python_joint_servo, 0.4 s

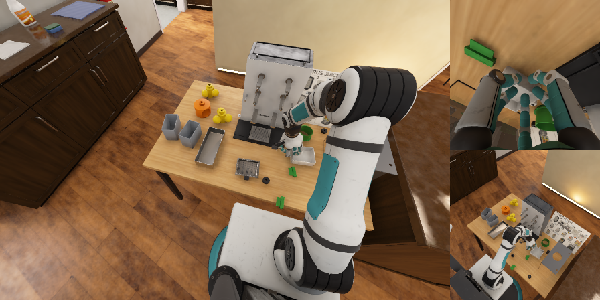R joints -8 37 111 -28 36 42, 557 -1 49, 3 -28 -96, 98 -19 8, 30, tips 0 -23 147, 22 -7 147, 14 18 147, -14 19 147, -22 -7 147. Torso joints 604. Base. Head 16 58. Camera 9 206 815, 51 15 -85, 28 -96 0
arm.servo_j([-0.136, 0.639, 1.931, -0.484, 0.636, 0.735])
arm.gripper.move(0.030)
arm.move_thumb(0.000, -0.023, 0.147)
arm.move_index(0.022, -0.007, 0.147)
arm.move_middle(0.014, 0.018, 0.147)
arm.move_ring(-0.014, 0.019, 0.147)
arm.move_little(-0.022, -0.007, 0.147)
torso.move(0.604)
base.move(0.000, 0.000, 0.000)
head.move(0.280, 1.013)

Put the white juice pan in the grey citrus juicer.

arm.servo_j([-0.126, 0.680, 1.925, -0.511, 0.600, 0.758])
arm.gripper.move(0.031)
arm.move_middle(0.014, 0.019, 0.147)
arm.move_ring(-0.013, 0.019, 0.147)
